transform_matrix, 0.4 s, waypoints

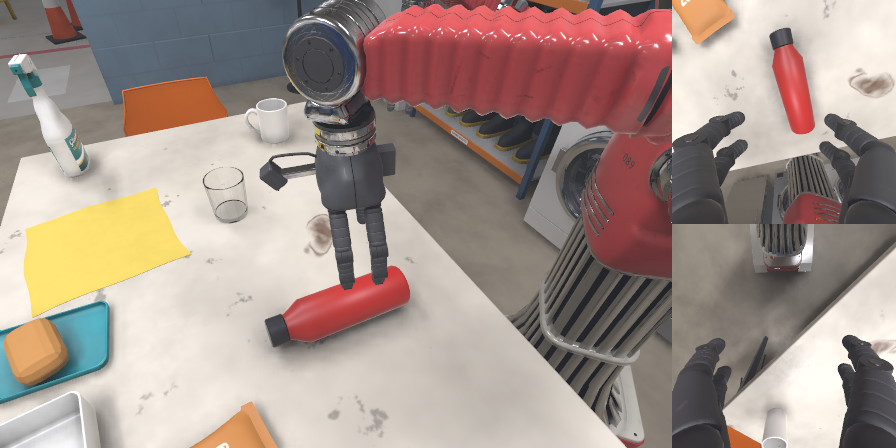R 544 1 196, 0 0 -100, 0 100 0, 126, tips 18 -74 147, 18 74 147, -18 74 147, -18 -74 147. L 504 472 191, -7 -5 -100, 47 -88 1, 89, tips 18 53 147, 18 -52 147, -18 -52 147, -18 52 147. Camera 402 799 532, 27 -70 -67, -94 -35 -1
right matrix: -1.000 -0.001 -0.004 0.544 -0.001 1.000 0.001 0.001 0.004 0.001 -1.000 0.196; gripper: 0.126; thumb: 0.018 -0.074 0.147; index: 0.018 0.074 0.147; middle: -0.018 0.074 0.147; ring: -0.018 -0.074 0.147
left matrix: 0.881 0.467 -0.072 0.504 0.465 -0.884 -0.049 0.472 -0.087 0.010 -0.996 0.191; gripper: 0.089; thumb: 0.018 0.053 0.147; index: 0.018 -0.052 0.147; middle: -0.018 -0.052 0.147; ring: -0.018 0.052 0.147

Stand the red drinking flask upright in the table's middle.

right matrix: -1.000 -0.001 -0.005 0.544 -0.001 1.000 0.001 0.001 0.005 0.001 -1.000 0.196
left matrix: 0.728 0.679 -0.093 0.532 0.673 -0.734 -0.092 0.463 -0.131 0.004 -0.991 0.129; gripper: 0.083; thumb: 0.018 0.050 0.148; index: 0.018 -0.046 0.147; middle: -0.018 -0.046 0.147; ring: -0.018 0.045 0.147
